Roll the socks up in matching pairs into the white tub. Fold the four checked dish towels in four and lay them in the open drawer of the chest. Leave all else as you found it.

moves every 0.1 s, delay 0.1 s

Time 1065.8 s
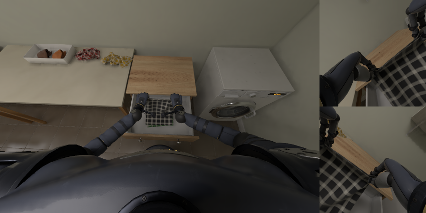C564 R524676349494587550490450586000t515539625i521552626m507553627r488547621l472549609e593618262 L478676351508587549485550415000t518459625i522446627m509447626r487453622l473451610e419625246 E500564

R501512508500499500500 L499512509500501500500
R501512507 L500512509
R501512507 L499512508
R501511507 L499511507
R501510506 L499511506
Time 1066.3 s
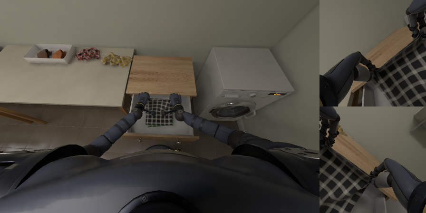C564 R524682354494587550489450586000t515539625i521552626m507553627r488547621l472549609e589619264 L478682355509587549484550415000t518459625i522446627m509447626r487453622l473451610e424626249 E500564

R501510506 L499510506
R501507504 L500507504
hold
R501501500
L499500499
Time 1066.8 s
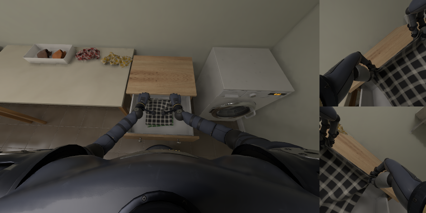C564 R524686356494587550489450586000t515539625i521552626m507553627r488547621l472549609e586620266 L478686357509587549484550415000t518459625i522447627m509447626r487453622l473451610e428627251 E500564

hold
R500501500500499500500 L499501500
R500504500 L499505500500501500500
R501508499 L499508500
R500510498499500500500 L499510499
